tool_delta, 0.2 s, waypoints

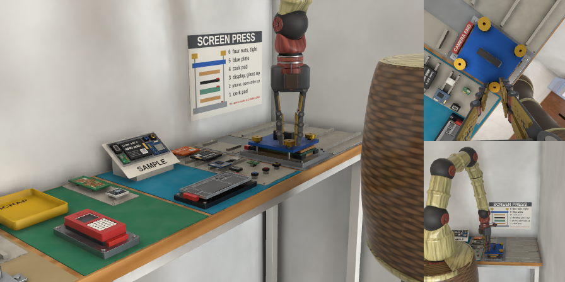R 188 296 1172, 1 100 1, 100 -1 -7, 27. Base. Camera 366, -1 25 97, 100 2 0

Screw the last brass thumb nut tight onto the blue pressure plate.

R500499500500500550495
